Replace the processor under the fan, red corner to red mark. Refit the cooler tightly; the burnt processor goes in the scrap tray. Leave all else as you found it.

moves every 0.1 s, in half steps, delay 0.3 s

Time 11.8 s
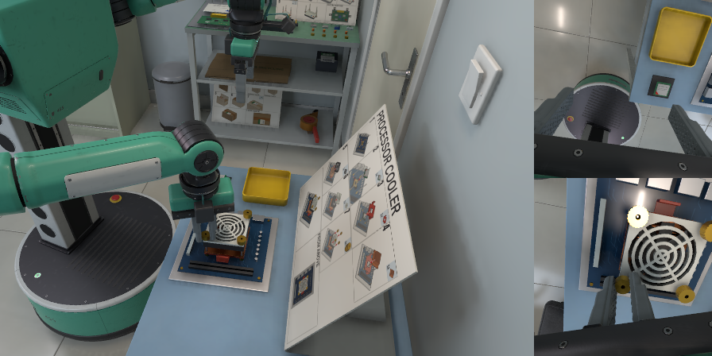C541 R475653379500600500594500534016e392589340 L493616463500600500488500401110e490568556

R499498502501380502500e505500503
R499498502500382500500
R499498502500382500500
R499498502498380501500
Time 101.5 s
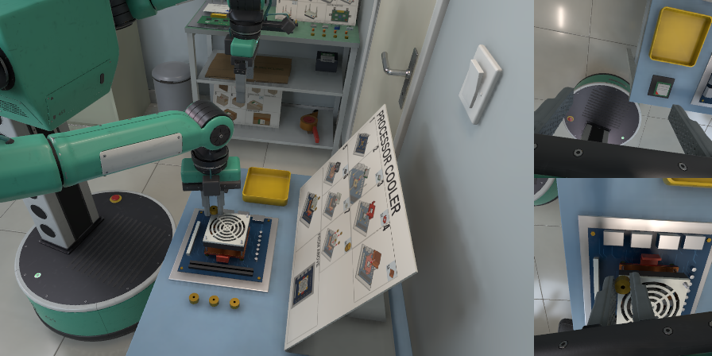C541 R478654396500600500597500522016e401587346 L493616463500600500488500401110e489569556

R499498502498386501500
R499498502499384502500
R499498502501384502500
R499498502500384500500e502502501
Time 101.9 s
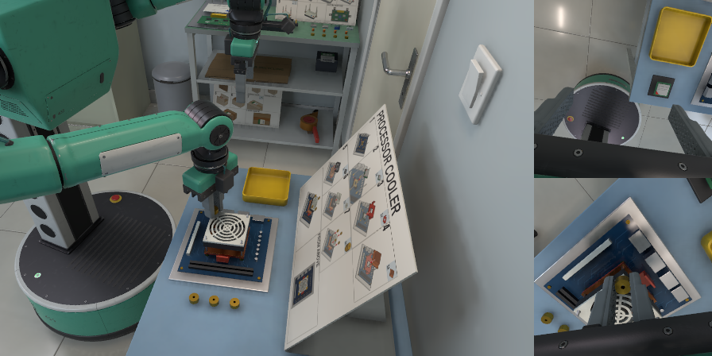C541 R478653396500600500549500587016e401588346 L493616463500600500488500401110e489569556

R499498502500382500500
R499498502500384500500
R499498502500386500500
R499498502500384500500
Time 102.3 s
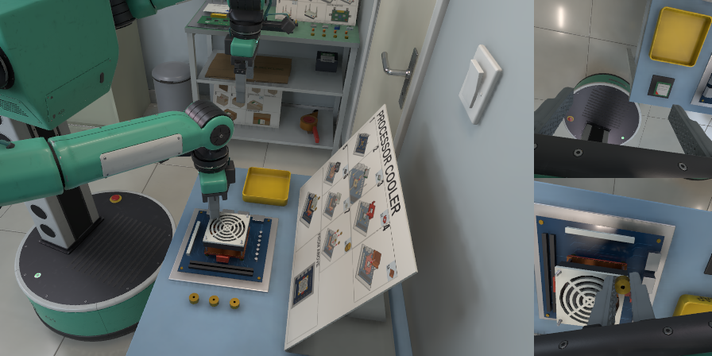C541 R478653396500600500468500595016e401589346 L493616463500600500488500401110e489569556

R499498502499382502500e506498505
R499498502499384502500
R499498502501386502500
R499498502501386502500
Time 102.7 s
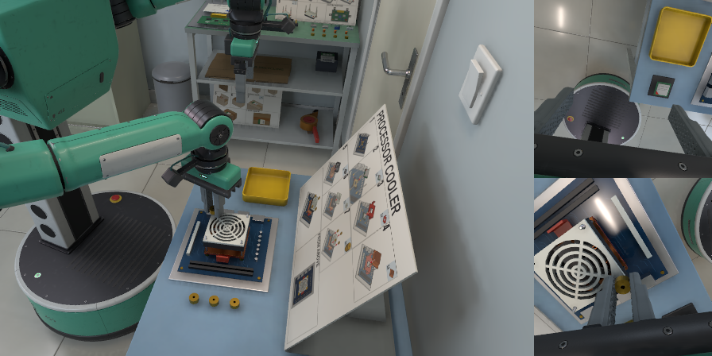C541 R478653396500600500408500540016e401590346 L493616463500600500488500401110e489569556

R499498502500384500500
R499498502500384500500e505502503
R499498502500384500500
R499498502500384500500
